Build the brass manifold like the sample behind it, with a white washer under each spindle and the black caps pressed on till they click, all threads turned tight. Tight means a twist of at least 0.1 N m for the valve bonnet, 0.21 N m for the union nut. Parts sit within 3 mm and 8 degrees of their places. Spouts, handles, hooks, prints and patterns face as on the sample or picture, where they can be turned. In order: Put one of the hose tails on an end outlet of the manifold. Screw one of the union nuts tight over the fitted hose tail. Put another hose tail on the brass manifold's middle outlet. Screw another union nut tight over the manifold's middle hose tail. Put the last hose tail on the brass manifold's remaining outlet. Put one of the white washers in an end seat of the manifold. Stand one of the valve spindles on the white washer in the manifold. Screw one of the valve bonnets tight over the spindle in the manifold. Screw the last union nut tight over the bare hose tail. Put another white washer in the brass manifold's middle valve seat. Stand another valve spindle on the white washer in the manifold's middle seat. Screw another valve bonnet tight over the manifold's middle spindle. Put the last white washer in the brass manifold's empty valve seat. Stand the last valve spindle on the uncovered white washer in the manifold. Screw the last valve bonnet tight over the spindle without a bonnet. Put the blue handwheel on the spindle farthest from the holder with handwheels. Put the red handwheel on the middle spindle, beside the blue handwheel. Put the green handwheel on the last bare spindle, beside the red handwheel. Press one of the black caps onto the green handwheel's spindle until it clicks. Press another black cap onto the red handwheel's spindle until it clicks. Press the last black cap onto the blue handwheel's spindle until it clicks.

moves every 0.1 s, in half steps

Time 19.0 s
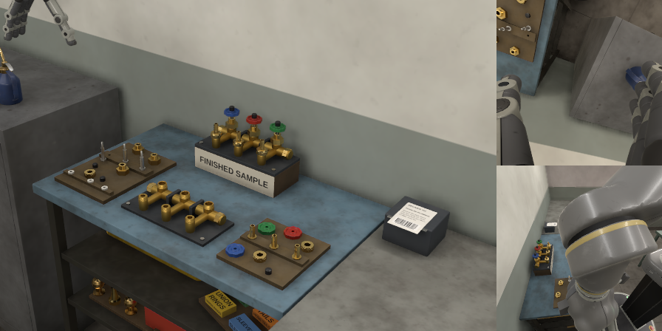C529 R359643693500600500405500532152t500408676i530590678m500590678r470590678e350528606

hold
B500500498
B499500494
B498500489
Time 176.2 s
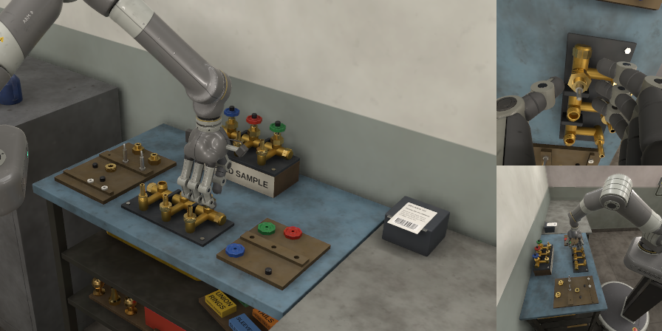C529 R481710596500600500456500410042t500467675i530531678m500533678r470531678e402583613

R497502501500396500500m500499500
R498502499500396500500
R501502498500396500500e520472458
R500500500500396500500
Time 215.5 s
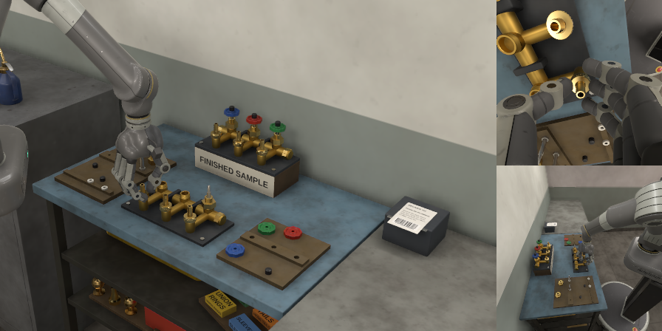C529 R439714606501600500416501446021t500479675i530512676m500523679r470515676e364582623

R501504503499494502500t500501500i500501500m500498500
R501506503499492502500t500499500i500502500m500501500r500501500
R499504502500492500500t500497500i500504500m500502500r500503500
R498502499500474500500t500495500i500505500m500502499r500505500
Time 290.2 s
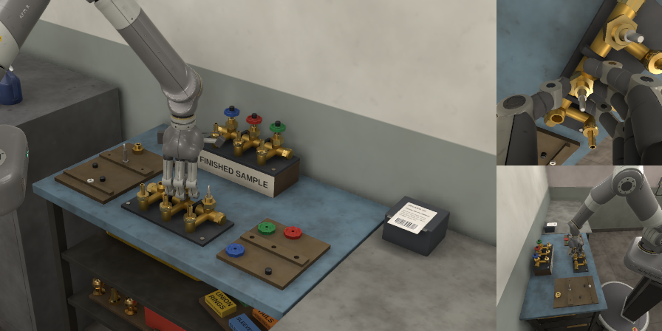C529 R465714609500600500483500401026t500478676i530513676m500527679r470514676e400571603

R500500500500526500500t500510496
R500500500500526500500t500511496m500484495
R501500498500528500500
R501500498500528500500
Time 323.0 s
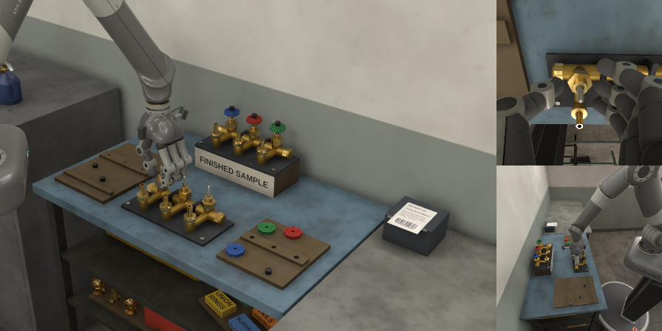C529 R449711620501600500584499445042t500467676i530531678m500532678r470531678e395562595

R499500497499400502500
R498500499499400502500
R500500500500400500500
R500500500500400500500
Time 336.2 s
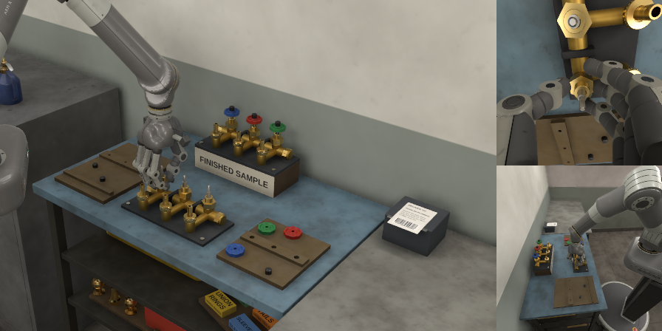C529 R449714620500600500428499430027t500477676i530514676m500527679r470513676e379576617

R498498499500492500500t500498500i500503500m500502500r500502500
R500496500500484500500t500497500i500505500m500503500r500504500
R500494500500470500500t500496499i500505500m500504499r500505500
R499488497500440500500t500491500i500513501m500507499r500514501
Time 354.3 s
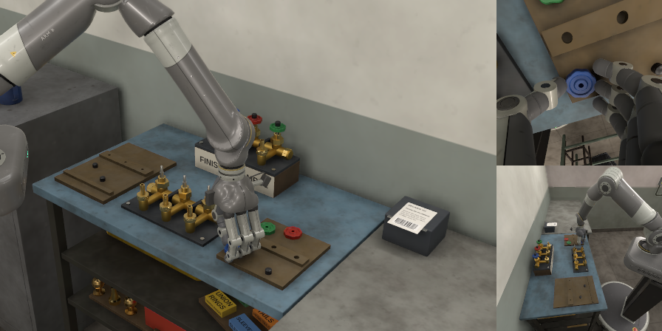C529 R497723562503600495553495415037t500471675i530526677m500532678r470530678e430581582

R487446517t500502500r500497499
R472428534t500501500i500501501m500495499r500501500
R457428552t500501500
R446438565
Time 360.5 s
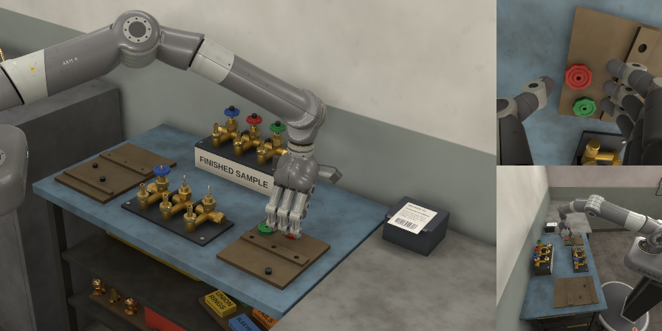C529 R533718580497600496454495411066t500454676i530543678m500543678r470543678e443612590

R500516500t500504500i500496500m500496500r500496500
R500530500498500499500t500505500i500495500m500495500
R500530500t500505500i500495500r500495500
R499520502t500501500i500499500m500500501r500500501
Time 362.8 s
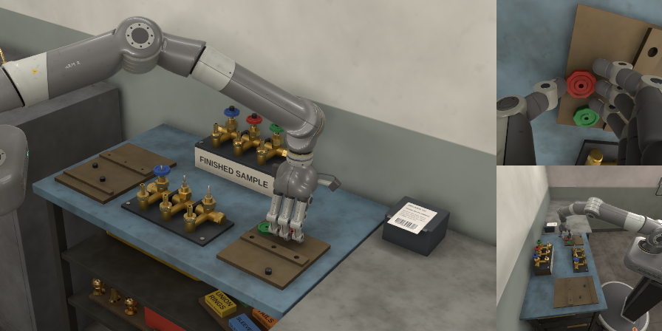C529 R533723580498600495454494411037t500471675i530525677m500532678r470526677e444616590

R490458503500498500500
R472436511500496500500t500503500
R450426520500494500500t500502500
R431430530500492500500e439422539
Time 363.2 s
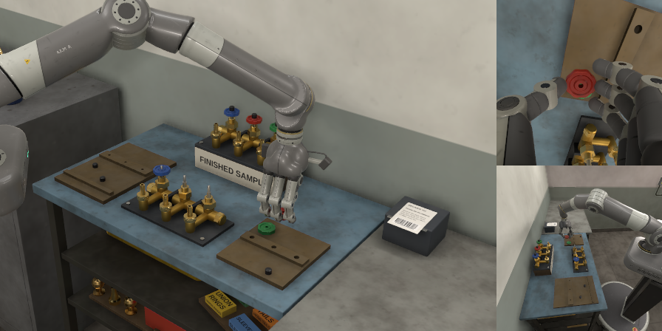C529 R525709583499600495457495410037t500471675i530525677m500532678r470526677e437603594

R419442534499492502500m500494499
R413454538499494502500t500503499
R409462539499492502500
R404468539497492503500
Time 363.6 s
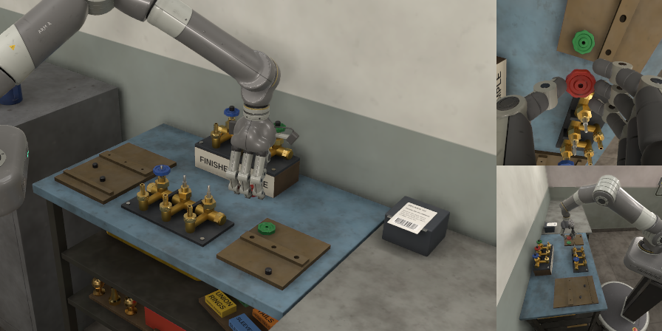C529 R508700590499600495462495408037t500471675i530525677m500531678r470526677e420587601

R404474541497492503500
R404480541499492502500
R404484539499492502500
R404488539497492501500
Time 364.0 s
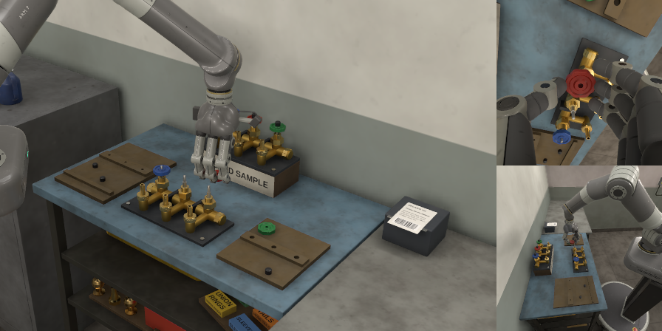C529 R484695600499600494469494405037t500471675i530525677m500531678r470526677e403575605

R409496539497492501500
R422502533499494504500
R437506526499494504500
R457514518499494502500
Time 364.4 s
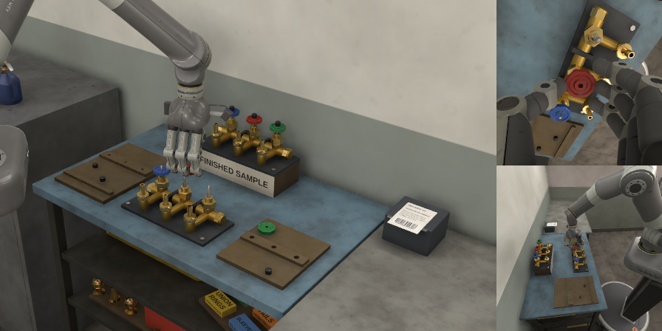C529 R468696607499600493474493404037t500471675i530525677m500531678r470526677e390569606

R472518513500496500500
R487512506499498502500
hold
hold
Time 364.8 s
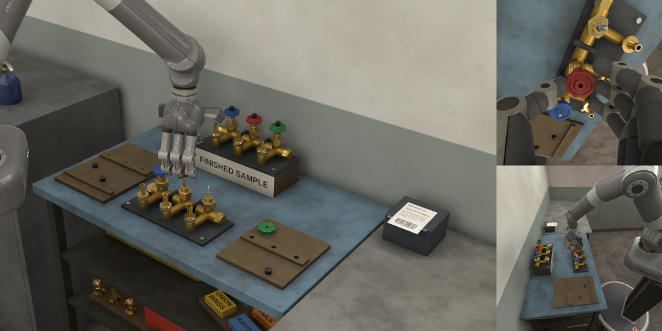C529 R465698608498600493475492403037t500471675i530525677m500531678r470526677e388569607

R500508500503500499500
R499518502505500498500
R500524500
R501522498
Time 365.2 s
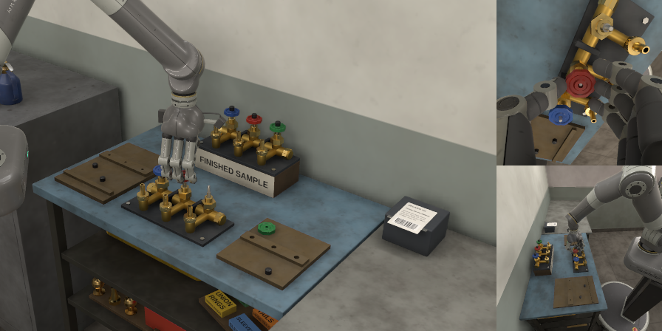C529 R465702608499600495475495403037t500471675i530525677m500531678r470526677e389570607

R500518500
R500512500
R500506500
hold
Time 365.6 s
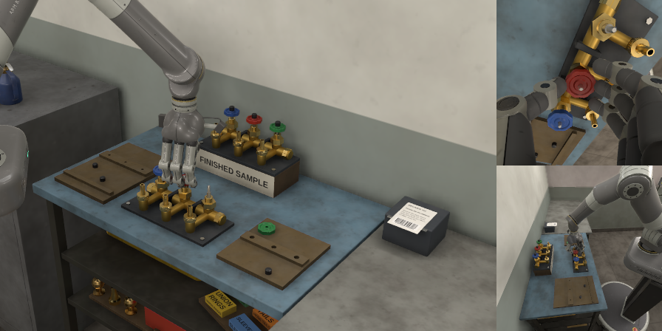C529 R465704608499600495475495403037t500471675i530525677m500531678r470526677e391571608

hold
R500500500500502500500m500496499
Rt500501500m500499500
R500500500500502500500t500499500i500501500m500501500r500501500
Rt500497500i500502500m500502500r500503500
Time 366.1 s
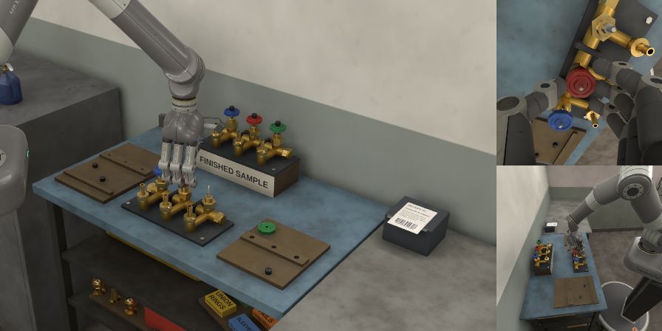C529 R465704608499600495474495404039t500470675i530525677m500532678r470526677e391571608

Rt500496500i500504500m500503500r500504500
R500496500t500495500i500505500m500504500r500505500
R501480498500492500500t500488501i500514501m500511500r500513501
R508464495500480500500t500488500i500514501m500509500r500513501
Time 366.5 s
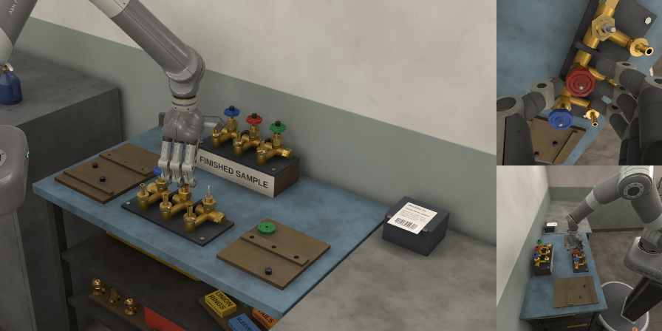C529 R465703608499600495476495403050t500464676i530532677m500537678r470533677e390570607

R537462482500454500500t500490500
R565468469500430500500r500505500
R584484459500422500500
R589498456500422500500i500501500
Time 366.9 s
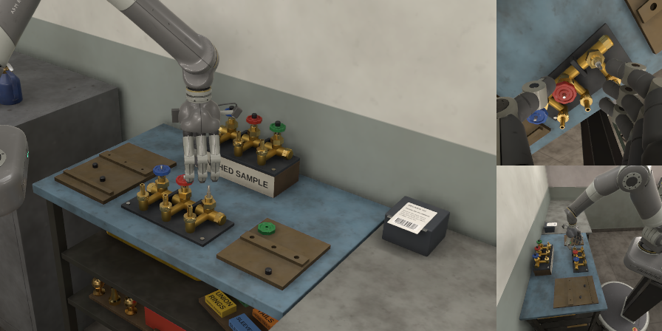C529 R478696602502600495523495403065t500455676i530542678m500543678r470542678e398567599

R589512456500424500500i500501500r500501500
R589520456500428500500
R587528456500430500500
R584536459501430498500
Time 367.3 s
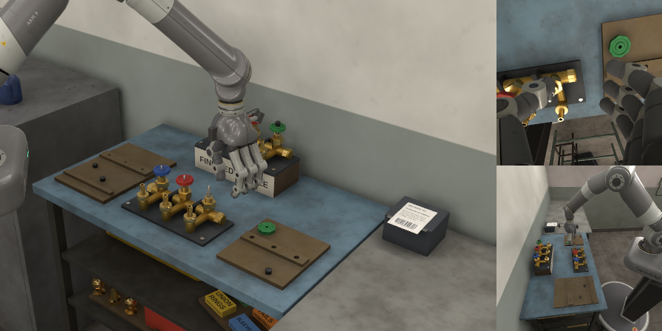C529 R498700593503600496572495431065t500455676i530543678m500543678r470543678e416572590

R578544463503432499500
R571548465503436499500
R555550472501444498500
R539548482501454498500
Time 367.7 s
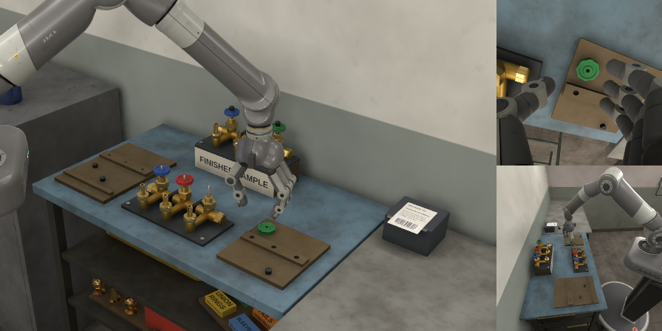C529 R513711585504600499596496473065t500455676i530543678m500543678r470543678e432582581

R520542492501468498500
R510532495501480498500e516520497
R503518497501490498500
hold
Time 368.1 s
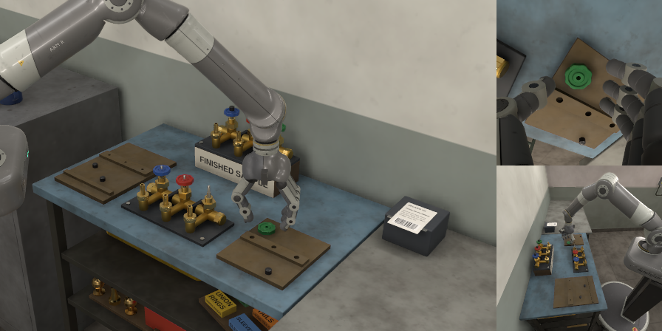C529 R517718584505600500599495491065t500455676i530543678m500543678r470543678e436587579

hold
hold
R493514502500500500500m500499500
R489526502500498500500
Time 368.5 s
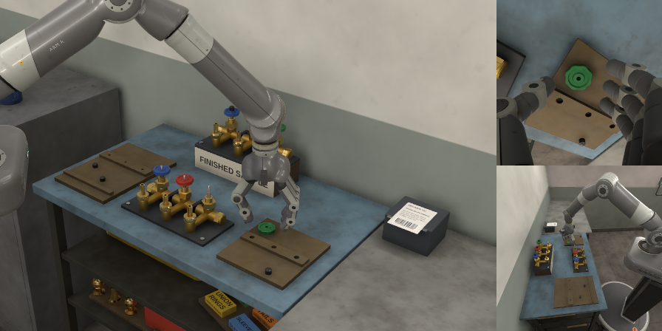C529 R516719584505600500599495491065t500455676i530543678m500543678r470543678e436587579

R492526499
R498518499
R500510500
hold
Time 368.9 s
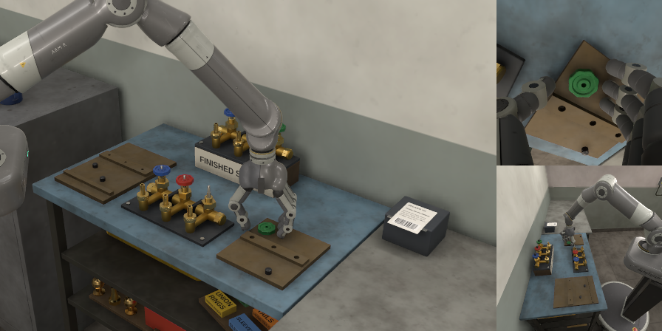C529 R515723584505600500600495491065t500455676i530543678m500543678r470543678e437589579

hold
R493500502t500504500i500496500m500496500r500496500
R489500502t500512500i500488500m500488500r500488500
R491500501m500488500r500488500
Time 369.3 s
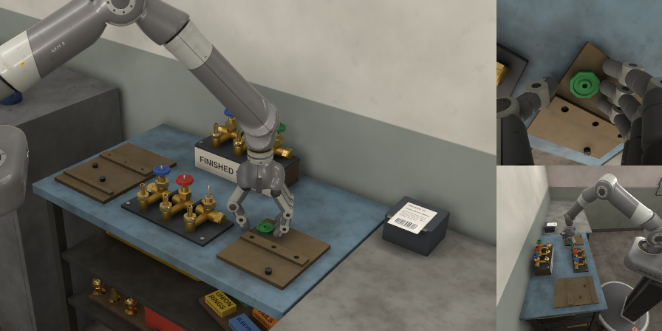C529 R514723584505600500600495492057t500458676i530539678m500539678r470539678e437588579

R496502499t500512500i500488500m500487500r500488500
Rt500501500i500499500m500499500r500499500
R500502500t500504499i500498500m500497499r500498500
Rt500507498i500497499m500495498r500497499
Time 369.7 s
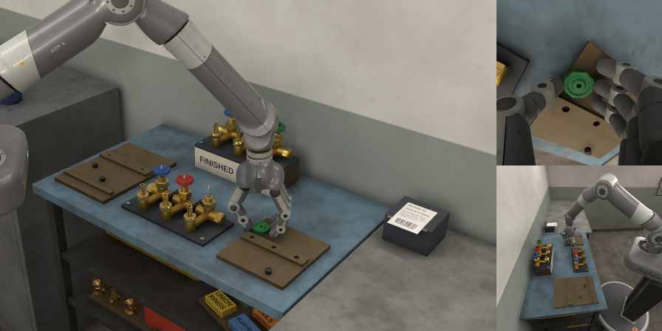C529 R513723584505600500599495492040t500467675i530531678m500530678r470531678e437588579

Rt500508498i500495499m500494499r500495499
hold
hold
R498480499t500505499
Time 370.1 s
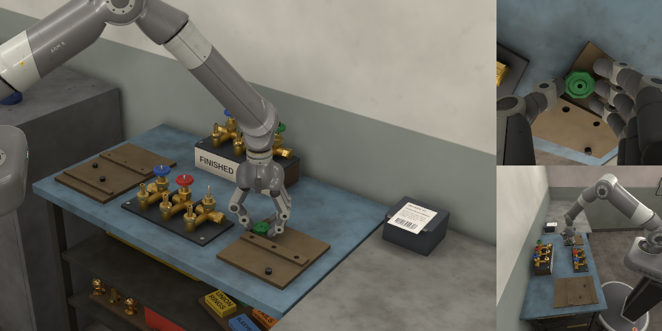C529 R513723584505600500599495492037t500470675i530526677m500530678r470526677e437588579

R493456502500502500500t500504499
R478430509500504500500t500503500m500493499
R460416515499506502500
R443418521499508502500
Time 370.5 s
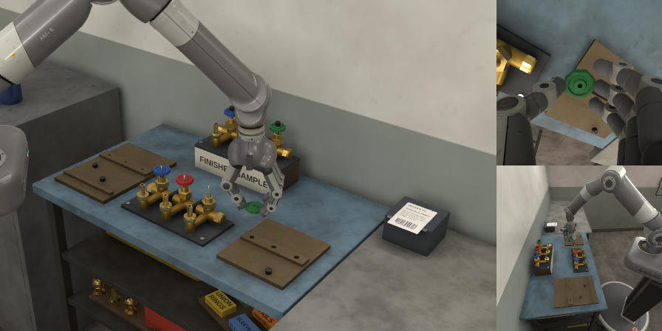C529 R508710586505600500599495489037t500470675i530526677m500530679r470526677e429578579

R428428527499510502500
R419442529500510500500
R416456531499510502500
R423474529499510502500
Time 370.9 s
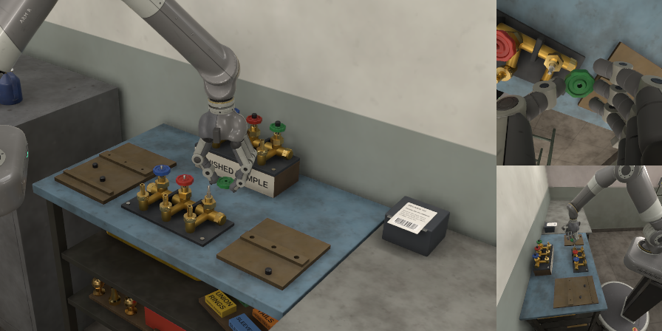C529 R491696592506600500598494481037t500469675i530526677m500530679r470526677e412564580

R435492525499510502500
R455508517499508502500
R475518510
R490514503499502502500
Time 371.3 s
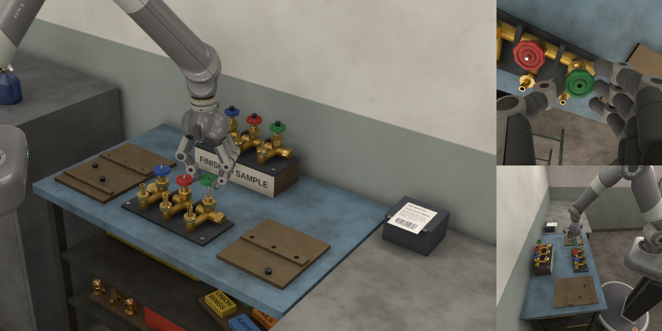C529 R480698596505600499597495475037t500469675i530526677m500530679r470526677e406561582

hold
R498500499
hold
R500502500
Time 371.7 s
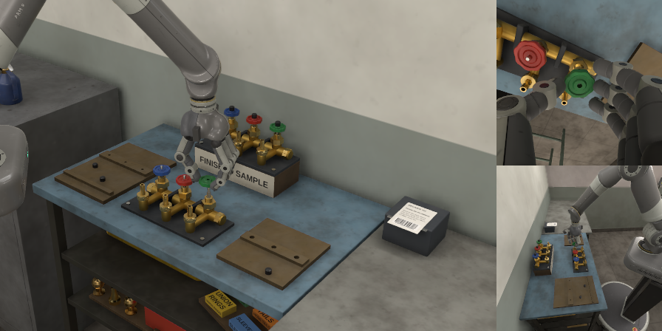C529 R480698596505600499597495475037t500469675i530526677m500530679r470526677e406561582

R500508500500500496500
R500516500498500493500
R500522500
R500524500
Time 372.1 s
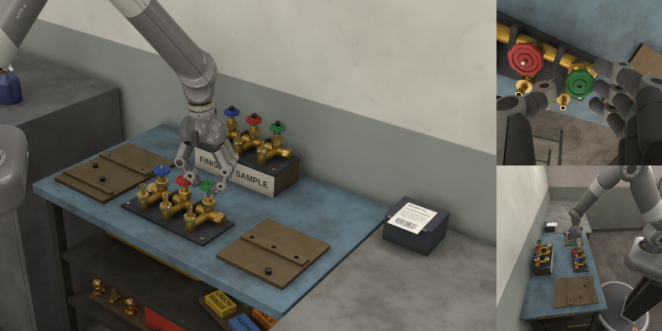C529 R480702596508600498597492475037t500469675i530526677m500530679r470526677e407562584

R501520498
R500512500501500498500
hold
hold
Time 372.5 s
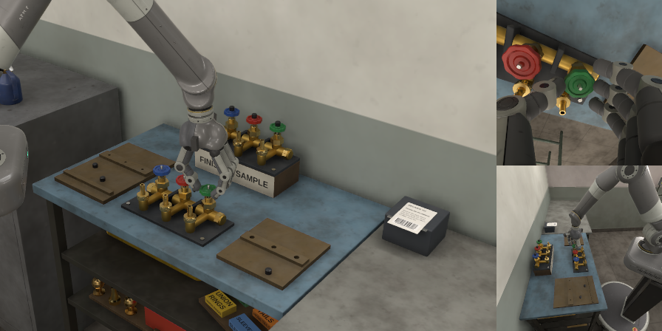C529 R480704596508600498596491475037t500469675i530526677m500530679r470526677e408563585

R500500500
hold
Rt500503499m500495498
R500500500500502500500t500501500m500498500
Rt500499500i500501500m500501500r500501500
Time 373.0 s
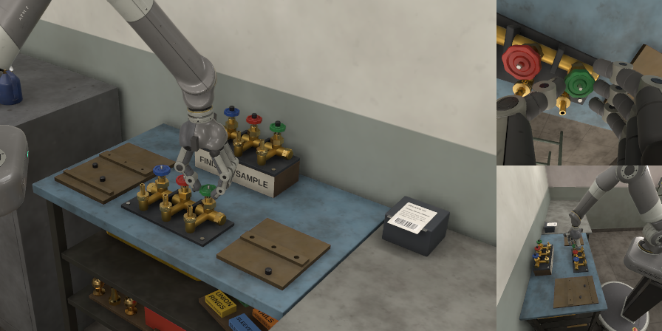C529 R480704596508600498596491474038t500469675i530526677m500530678r470526677e408563585

R500500500500502500500t500498500i500503500m500502500r500503500
Rt500496500i500504500m500503500r500504500
Rt500495500i500505500m500504500r500505500
R501496498t500494500i500508500m500506499r500508500
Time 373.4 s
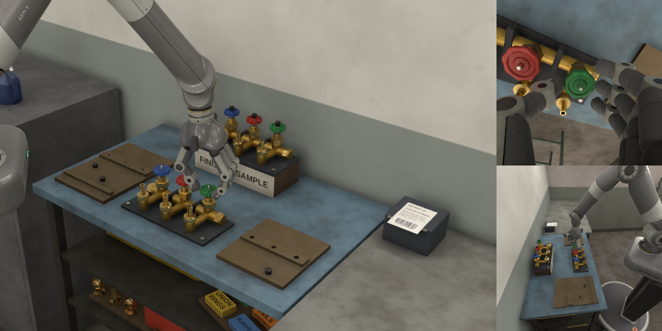C529 R480704596508600498596491474044t500466676i530530677m500533679r470530677e408563585

R505480493t500495500i500507501r500507501
R510466485499500502500
R529466457501500503500t500498500m500501500
R548476428500500504500
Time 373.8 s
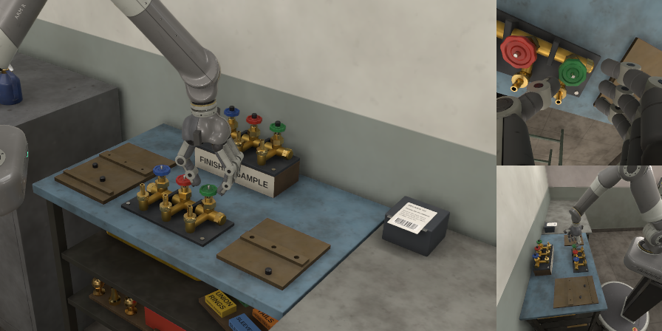C529 R483699592508600498596492474053t500461676i530536678m500538678r470536678e408561581

R558488413500500504500i500501500r500501500
R561500410500498504500
R561510412501498503500
R561516410501500503500
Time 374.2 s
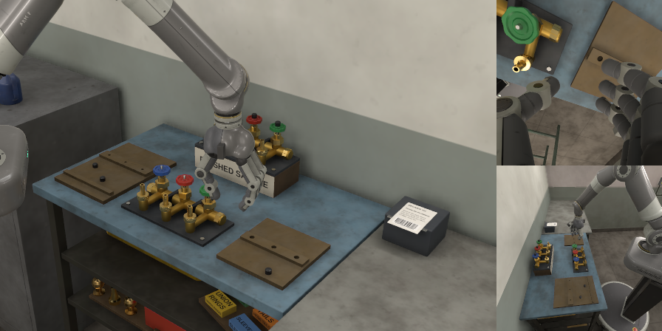C529 R495698574504600499597495475054t500461676i530537678m500538678r470537678e418565573

R559524411501500503500
R558528413501500503500
R554536418e556546470
R550542423499500502500
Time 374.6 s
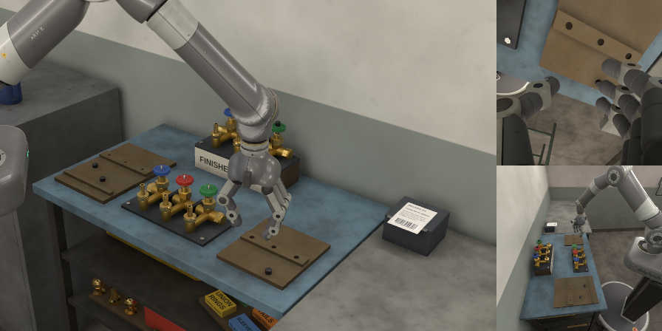C529 R508703555502600500597498474054t500461676i530537678m500538678r470537678e432574565

R542548439
R529548455500500500500
R518542475
R509534488500500500500
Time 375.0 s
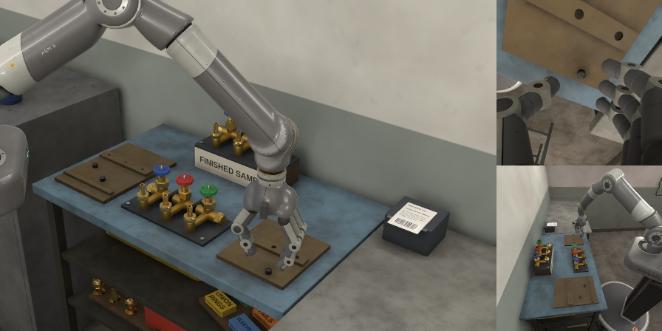C529 R517715542500600500597500475054t500461676i530537678m500538678r470537678e441584559

R501520496
hold
R500498500501500498500
hold
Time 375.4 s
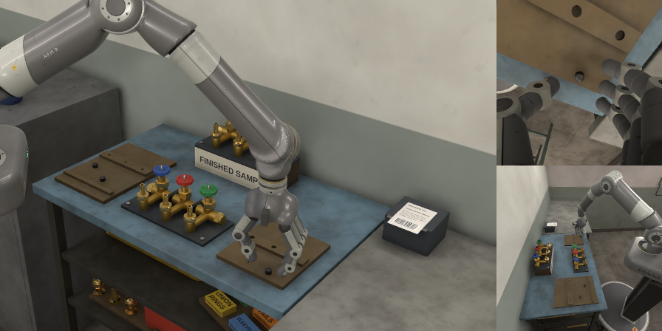C529 R517717541500600500597500475054t500461676i530537678m500538678r470537678e442586559

R500502500t500504500i500496500m500496500r500496500
R500510500t500512500i500488500m500488500r500488500
R500518500i500488500m500488500r500488500
R500522500t500512500i500488500m500488500r500488500
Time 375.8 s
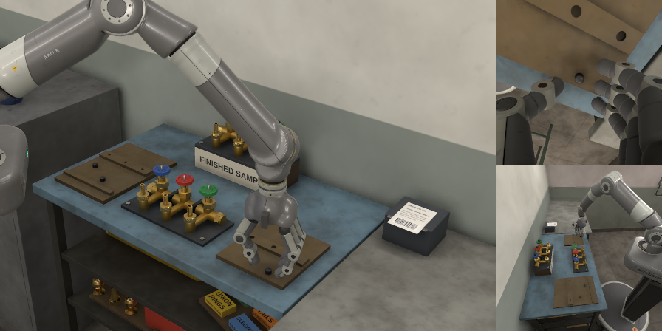C529 R517719541500600500597500475041t500467676i530530678m500531678r470530678e443587559

R500520500t500512500i500488500m500488500r500488500
R500514500t500512500i500488500m500488500r500488500
R500510500t500501500i500499500m500499500r500499500
Rt500504499i500498499m500498499r500497499
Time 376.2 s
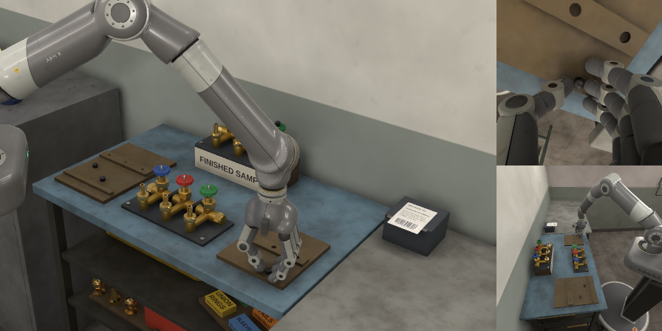C529 R517723541500600500597500475014t500480676i530517678m500517678r470517678e444589558

Rt500502500i500499500m500499500r500499500
Rt500503500i500497500m500497500r500497500
Rt500505498i500496499m500496499r500496499
Rt500507498i500496499m500496499r500496499
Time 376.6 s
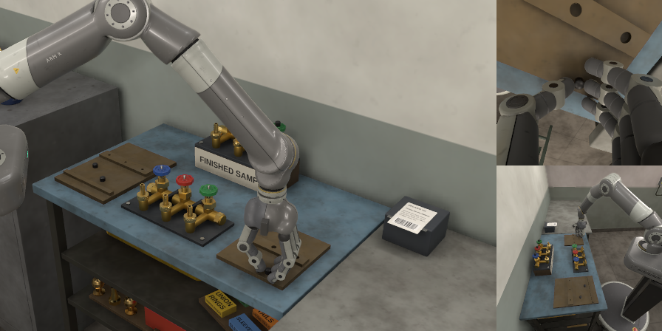C529 R517723541500600500597500475012t500481676i530516678m500517678r470515678e444589558

Rr500497499
Ri500498499m500495498
Ri500498499r500498499
R500502500
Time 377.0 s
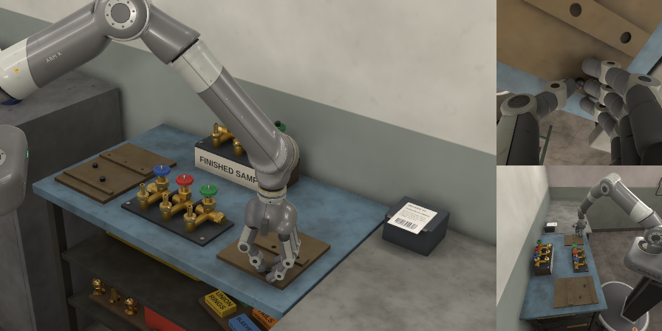C529 R517723541500600500597500475010t500484675i530512677m500517678r470512677e444589558

R499504502499500497500t500504499i500499500m500494499r500499500
R497506501498500493500t500503499i500500501m500495499
Rr500501501
Rm500494498
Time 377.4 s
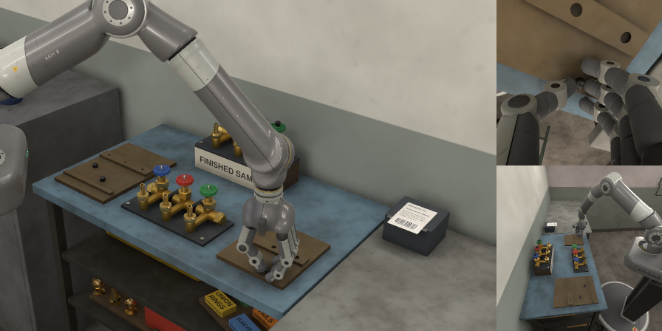C529 R517723541503600499597497475010t500484675i530512677m500517678r470511677e443588559

hold
Rt500502500
Rm500495499
R500502500t500501500
R500496500i500501500
R500492500m500494498
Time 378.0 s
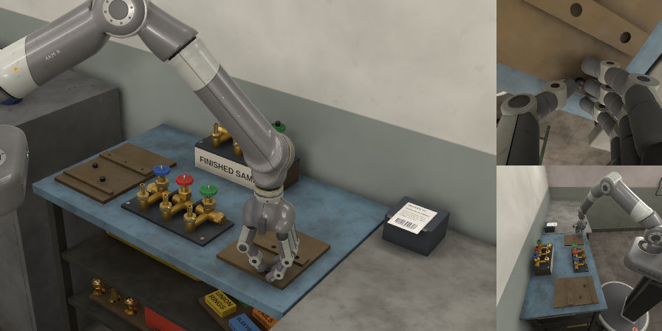C529 R517723541503600499597497475010t500483675i530512677m500517679r470512677e443588559

R500488500t500502499i500499500
Ri500499500
hold
hold
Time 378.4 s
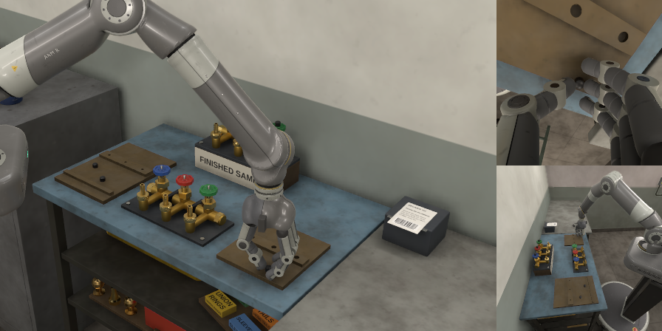C529 R517721541503600499597497475010t500483675i530511677m500516678r470512677e442587559

R499478502
R495454509
R481434529
R465428549
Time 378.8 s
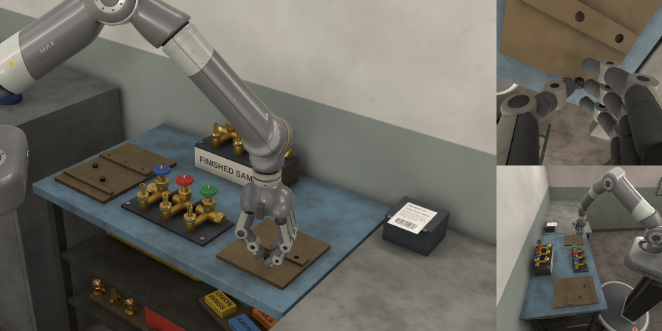C529 R515713544504600500597496475010t500483675i530511677m500516678r470512677e438580561

R456432567498500499500
R448446577
R445458584
R443466585
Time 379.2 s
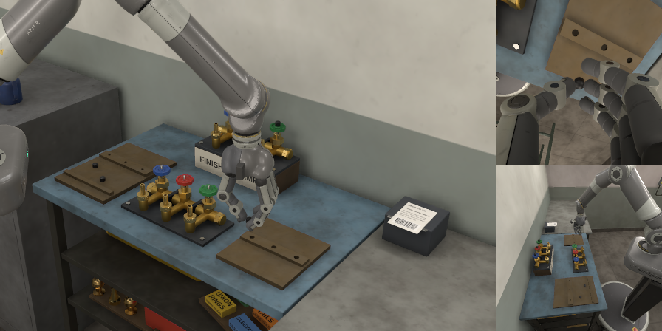C529 R504700561505600499597495475010t500483675i530511677m500516678r470512677e424568569

R441472589
R441478589500500500500
R442486587
R443494583
